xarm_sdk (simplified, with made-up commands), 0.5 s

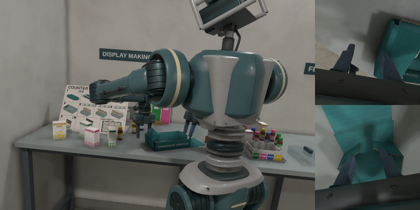R 464 -177 62, 0 22 -98, -100 1 0, 49. L 470 101 71, 0 -2 -100, -1 -100 2, 50. Base. Camera -551 519 482, 88 -42 -21, -42 -91 7
right.set_servo_cartesian([464.3, -177.3, 62.3, -179.9, 12.5, -90.3])
right.set_gripper_position(377)
left.set_servo_cartesian([469.8, 100.8, 71.3, 179.1, 0.3, -0.6])
left.set_gripper_position(389)
base.move(0.0, 0.0, 0.0)

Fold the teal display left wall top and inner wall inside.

right.set_servo_cartesian([463.5, -177.5, 55.9, -180.0, 12.4, -90.3])
right.set_gripper_position(382)
left.set_servo_cartesian([468.2, 97.2, 73.8, 179.4, 0.5, -0.4])
left.set_gripper_position(390)
base.move(-0.1, -0.1, 0.0)
